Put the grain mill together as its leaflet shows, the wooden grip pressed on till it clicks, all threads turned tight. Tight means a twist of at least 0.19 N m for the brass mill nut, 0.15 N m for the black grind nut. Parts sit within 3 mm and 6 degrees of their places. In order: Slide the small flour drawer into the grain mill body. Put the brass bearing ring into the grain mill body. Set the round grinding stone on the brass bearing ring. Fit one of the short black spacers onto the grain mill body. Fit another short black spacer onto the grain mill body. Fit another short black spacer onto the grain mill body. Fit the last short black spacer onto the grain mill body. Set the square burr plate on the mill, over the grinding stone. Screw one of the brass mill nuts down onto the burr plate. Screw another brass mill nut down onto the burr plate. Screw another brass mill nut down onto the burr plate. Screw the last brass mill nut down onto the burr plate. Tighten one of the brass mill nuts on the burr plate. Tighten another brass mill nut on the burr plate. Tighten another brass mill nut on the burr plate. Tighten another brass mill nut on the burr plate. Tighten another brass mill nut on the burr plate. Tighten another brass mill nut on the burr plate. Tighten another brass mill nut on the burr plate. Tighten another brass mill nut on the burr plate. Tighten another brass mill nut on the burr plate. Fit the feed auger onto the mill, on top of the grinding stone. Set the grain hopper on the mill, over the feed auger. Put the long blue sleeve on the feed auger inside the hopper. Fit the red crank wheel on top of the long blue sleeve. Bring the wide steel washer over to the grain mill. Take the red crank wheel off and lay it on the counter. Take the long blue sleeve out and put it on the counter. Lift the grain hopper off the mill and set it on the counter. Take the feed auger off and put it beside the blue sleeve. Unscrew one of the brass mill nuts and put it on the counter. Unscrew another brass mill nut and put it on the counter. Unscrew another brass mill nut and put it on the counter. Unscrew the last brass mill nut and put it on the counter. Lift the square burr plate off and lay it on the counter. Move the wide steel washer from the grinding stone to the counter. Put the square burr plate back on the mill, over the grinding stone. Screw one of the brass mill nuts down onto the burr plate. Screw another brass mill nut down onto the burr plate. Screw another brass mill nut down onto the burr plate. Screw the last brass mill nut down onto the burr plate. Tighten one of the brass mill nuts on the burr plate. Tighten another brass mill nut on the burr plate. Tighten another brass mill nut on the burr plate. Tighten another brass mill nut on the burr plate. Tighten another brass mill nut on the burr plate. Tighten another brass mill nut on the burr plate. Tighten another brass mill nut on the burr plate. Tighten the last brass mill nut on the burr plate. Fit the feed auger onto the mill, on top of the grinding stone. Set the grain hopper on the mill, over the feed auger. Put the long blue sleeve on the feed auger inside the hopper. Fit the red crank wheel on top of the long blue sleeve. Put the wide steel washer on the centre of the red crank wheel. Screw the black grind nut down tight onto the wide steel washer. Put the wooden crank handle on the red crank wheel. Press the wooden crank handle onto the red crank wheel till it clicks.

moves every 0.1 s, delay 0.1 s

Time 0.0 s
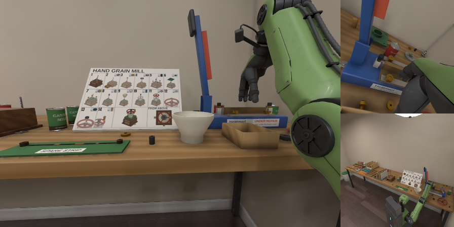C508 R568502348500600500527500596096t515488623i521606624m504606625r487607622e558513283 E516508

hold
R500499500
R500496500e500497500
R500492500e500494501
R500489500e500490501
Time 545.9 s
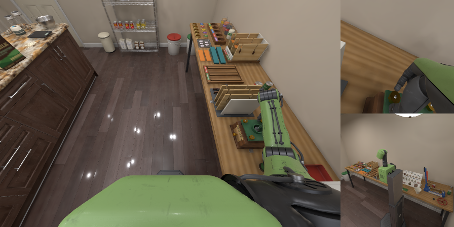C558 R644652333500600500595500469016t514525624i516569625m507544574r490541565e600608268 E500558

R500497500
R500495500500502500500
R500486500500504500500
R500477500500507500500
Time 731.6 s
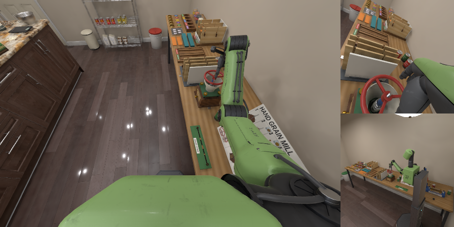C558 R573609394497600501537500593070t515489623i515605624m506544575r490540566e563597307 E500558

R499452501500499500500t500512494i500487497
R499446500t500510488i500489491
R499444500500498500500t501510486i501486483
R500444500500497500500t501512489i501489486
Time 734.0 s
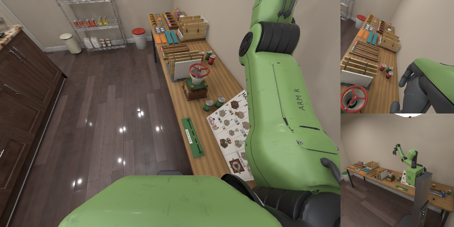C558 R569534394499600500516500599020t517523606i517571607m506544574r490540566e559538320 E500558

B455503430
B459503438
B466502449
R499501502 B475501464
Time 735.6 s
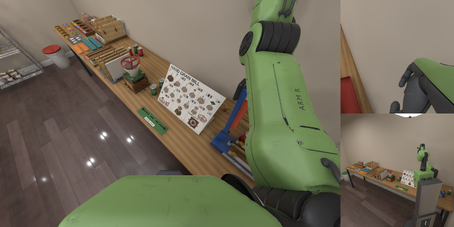C558 R569533394499600500516500599020t517523606i517571607m506544574r490540566e563537318 E500558

B500500419
B500500421
B500500425
B500500430
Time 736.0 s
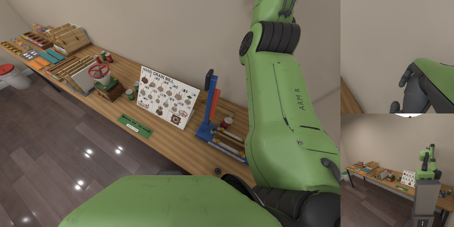C558 R569533394499600500516500599020t517523606i517571607m506544574r490540566e560537321 E500558

B500500437
B500500445
R499500500 B500500455
B500500466
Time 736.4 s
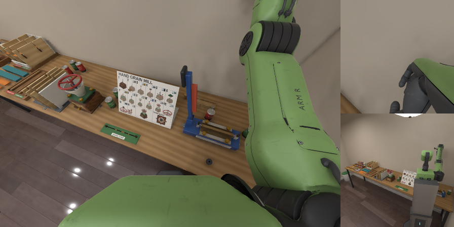C558 R569533394499600500516500599020t517523606i517571607m506544574r490540566e560537321 E500558

B500500478
R498500501 B500500490
R497500501
hold
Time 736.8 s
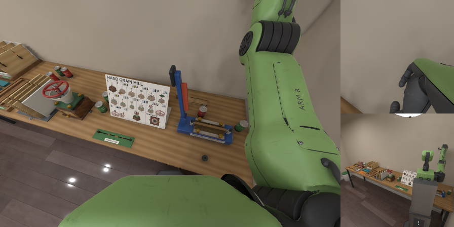C558 R568533394499600500516500599020t517523606i517571607m506544574r490540566e560537321 E500558

hold
hold
hold
R501516502500502500500
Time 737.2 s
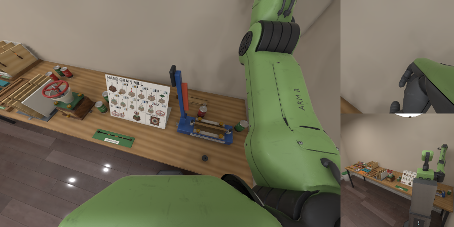C558 R568533394499600500516500599020t517523606i517571607m506544574r490540566e560537321 E500558

R501534505500503500500
R502548506499504500500
R504552505500505500500
R504554501500505500500
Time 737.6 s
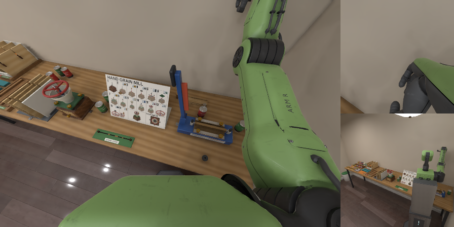C558 R569548396499600500520501598020t517523606i517571607m506544574r490540566e560554321 E500558

R503553496500505500500
R502552493500505500500
R501553490500505500500
R501552488499504500500
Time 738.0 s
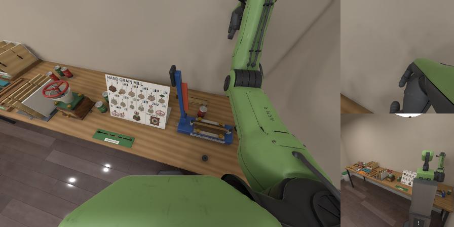C558 R570567395499600500527500596020t517523606i517571607m506544574r490540566e561570319 E500558

R501552485499504500500
R501550482500503499500
R500550481500503499500
R499551484
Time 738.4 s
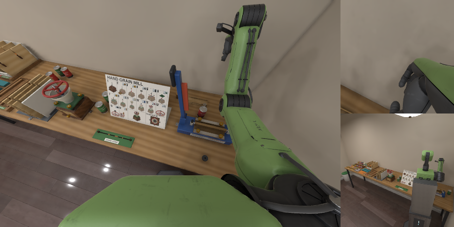C558 R570589388499600500532500595020t517523606i517571607m506544574r490540566e563590311 E500558

R499552489500502500500
R499553494
R499553498
R499554500500499500500
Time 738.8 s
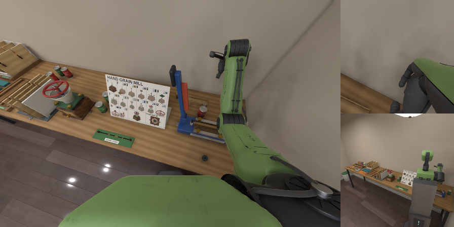C558 R570611383500600500535500594020t517523606i517571607m506544574r490540566e564605300 E500558

R499554500
R499554500500499500500
R500553500500498500500
R500554500500498500500
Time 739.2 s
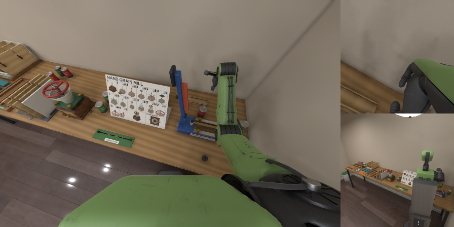C558 R570634383500600500533500594020t517523606i517571607m506544574r490540566e563614292 E500558

R500554500500498500500
R500551500500498500500
R500548499500498500500
R499540499501498500500
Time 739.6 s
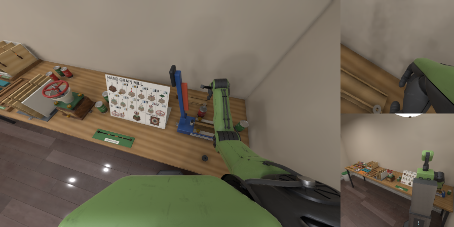C558 R570656383500600499530501595020t517523606i517571607m506544574r490540566e561618287 E500558

R499531499
R500517499
hold
hold
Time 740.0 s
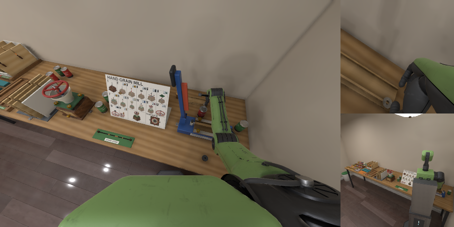C558 R570670383499600500529500596020t517523606i517571607m506544574r490540566e560619286 E500558

hold
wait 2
R501499501
hold
hold
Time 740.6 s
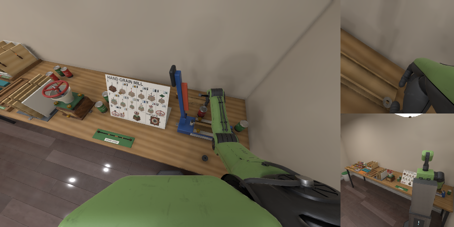C558 R570670383500600500529500596020t517523606i517571607m506544574r490540566e560619286 E500558

hold
R500515500500499500500
R501529500
R501532499499499500500
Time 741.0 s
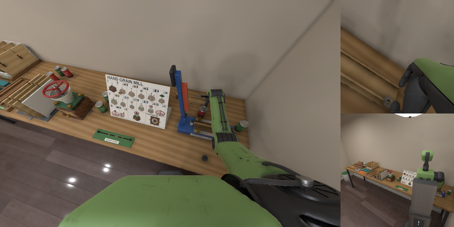C558 R571676383500600500528500596020t517523606i517571607m506544574r490540566e560619287 E500558

R501524500500499500500
R500513500
hold
hold
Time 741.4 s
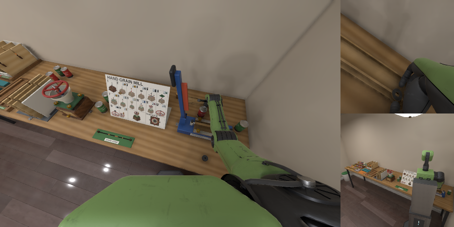C558 R571682383500600500527500596020t517523606i517571607m506544574r490540566e560618288 E500558

Rt500504500i500496500
Rt500508500i500495500
Rt500502499i501498499m500500498r500500499
Rt500500501i500497500m501500500r500500501
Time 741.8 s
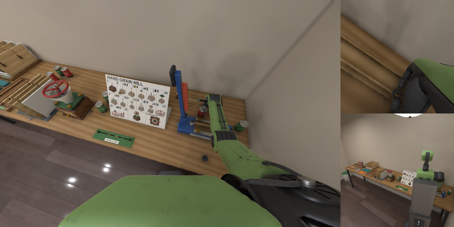C558 R571682383500600500527500596013t517527606i517568608m506544574r490540566e560618288 E500558

Rt500500501i500496500m500500501
Rt500502501i500496501m500500501r500500501
Rt500504500i500496501
Rt500504499i500497500
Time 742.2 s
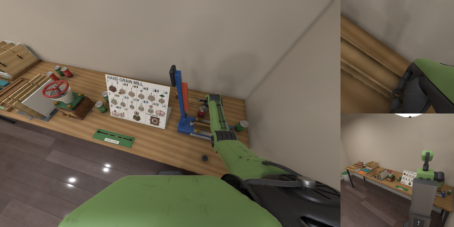C558 R571682383500600500527500596010t517528607i518564608m506543574r490540567e560618288 E500558

hold
Rt500500499r500500499
Rt501501499i501496498m500500497r500500497
hold
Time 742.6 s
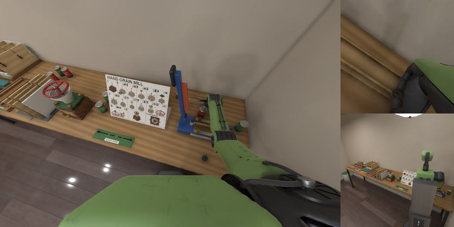C558 R571682383500600500527500596009t517529606i518563608m506543573r490540565e560618288 E500558

Rm500500497r500500497
Rt500502499m500500497r500500497
Rm500500497
Rm500500497r500501498
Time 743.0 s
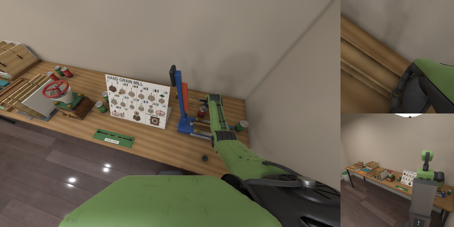C558 R571682383500600500527500596009t518529607i518563608m506544569r490540562e560618288 E500558

R499499500
R499497500
R500495500
R500493500
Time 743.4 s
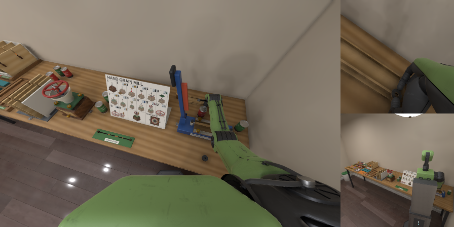C558 R570681383500600500527500596009t518529607i518563608m506544567r490541561e560618288 E500558

R500490500
R500490500
R500501500
R500511500
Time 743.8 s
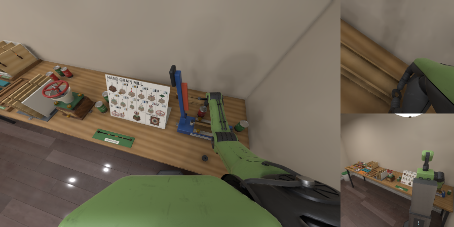C558 R571678383500600500527500596009t518529607i518563608m506544567r490541561e560618287 E500558

R500503500
R500489500
R500488500500501500500
hold
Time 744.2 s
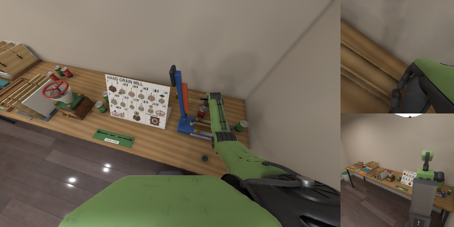C558 R571677383500600500527500596009t518529607i518563608m506544567r490541561e560618287 E500558

hold
hold
hold
R500499500
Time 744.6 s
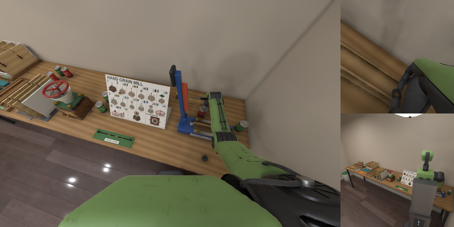C558 R571677383500600500528500596009t518529607i518563608m506544567r490541561e560618287 E500558

R500494500e500495500
R500487500e500487500
R500479500e500481499
R500474499e500479499
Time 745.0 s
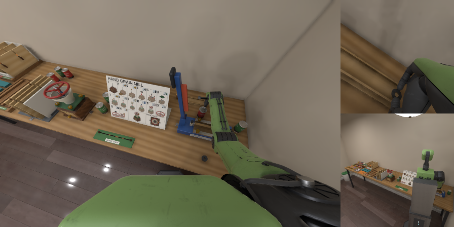C558 R571677383500600500528500596009t518529607i518563608m506544567r490541561e560619287 E500558

R500474499e500479499
R500477500e500479500
R500480500e500479500
R500484500e499478501
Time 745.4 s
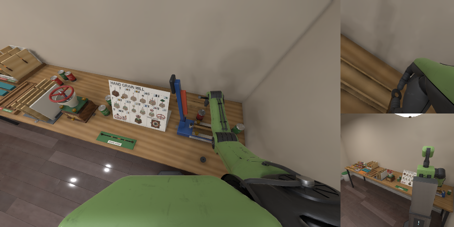C558 R571675383500600500528500596009t518529607i518563608m506544567r490541561e560620287 E500558

R500491500e499484501
hold
hold
hold
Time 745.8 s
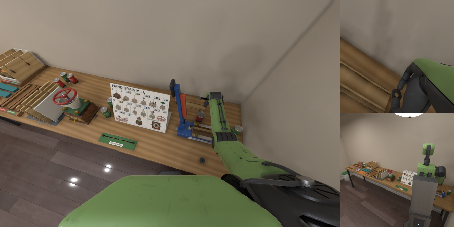C558 R571677383500600500528500596009t518529607i518563608m506544567r490541561e560618287 E500558

hold
R498483502
R495467506
R489458515500499501500
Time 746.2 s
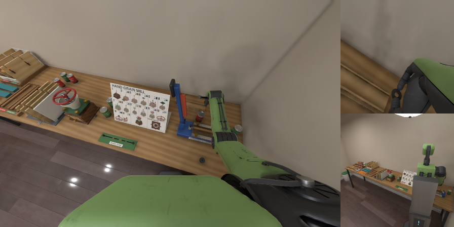C558 R570672384500600500528500596009t518529607i518563608m506544567r490541561e560618287 E500558

R483458522500498502500
R479457526500497502500
R477457526499496502500t499502498r500500499
R478456523499495501500
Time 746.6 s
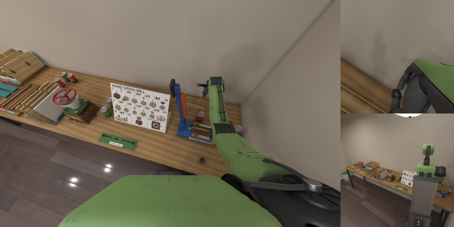C558 R563655393497600500525501597009t518529607i518563608m506544567r490541560e557613294 E500558

R478455521500495501500
R478455519500495501500
R478454518500495501500
R478453516500495501500
